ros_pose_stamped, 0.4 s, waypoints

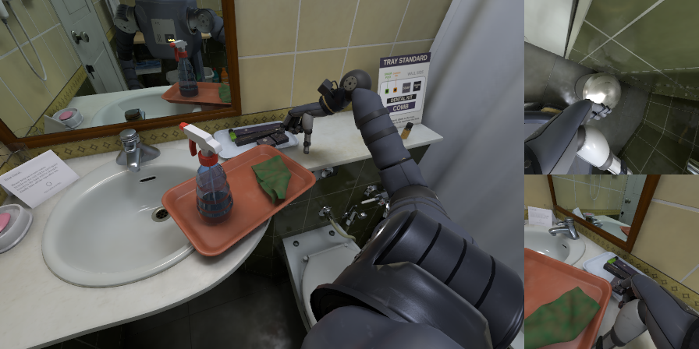R 455 -509 898, 1 42 -91, 100 -2 0, 70, tips 15 -12 123, 15 102 125, 6 44 75, -10 40 67, -22 39 61. L 260 243 483, 69 -70 -20, -22 -46 86, 96, tips 15 12 123, 21 -106 124, 4 -106 125, -13 -107 122, -28 -104 102. Base. Head -44 43. Camera 110 -58 1285, 53 -51 -68, -69 -72 0
right_pose: {position: {x: 0.4555, y: -0.5088, z: 0.8984}, orientation: {x: -0.698, y: -0.683, z: -0.154, w: 0.152}}
right_gripper: {position: 0.0702}
right_thumb: {thumb_x: 0.0147, thumb_y: -0.0124, thumb_z: 0.1228}
right_index: {index_x: 0.0154, index_y: 0.1019, index_z: 0.1250}
right_middle: {middle_x: 0.0063, middle_y: 0.0436, middle_z: 0.0750}
right_ring: {ring_x: -0.0101, ring_y: 0.0397, ring_z: 0.0673}
right_little: {little_x: -0.0217, little_y: 0.0387, little_z: 0.0607}
left_pose: {position: {x: 0.2599, y: 0.2432, z: 0.4829}, orientation: {x: 0.766, y: 0.110, z: 0.376, w: 0.510}}
left_gripper: {position: 0.0960}
left_thumb: {thumb_x: 0.0151, thumb_y: 0.0120, thumb_z: 0.1231}
left_index: {index_x: 0.0211, index_y: -0.1057, index_z: 0.1242}
left_middle: {middle_x: 0.0040, middle_y: -0.1062, middle_z: 0.1253}
left_ring: {ring_x: -0.0125, ring_y: -0.1069, ring_z: 0.1215}
left_little: {little_x: -0.0281, little_y: -0.1044, little_z: 0.1022}
base: {forward: 0.0000, left: 0.0000, turn_left: 0.000}
head: {pan: -0.766, tilt: 0.749}

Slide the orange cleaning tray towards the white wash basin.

right_pose: {position: {x: 0.4503, y: -0.5190, z: 0.8706}, orientation: {x: -0.702, y: -0.679, z: -0.154, w: 0.151}}
right_gripper: {position: 0.0492}
right_thumb: {thumb_x: 0.0153, thumb_y: 0.0062, thumb_z: 0.1263}
right_index: {index_x: 0.0155, index_y: 0.0886, index_z: 0.1271}
right_middle: {middle_x: 0.0063, middle_y: 0.0437, middle_z: 0.0728}
right_ring: {ring_x: -0.0101, ring_y: 0.0406, ring_z: 0.0645}
right_little: {little_x: -0.0211, little_y: 0.0388, little_z: 0.0588}
head: {pan: -0.763, tilt: 0.748}
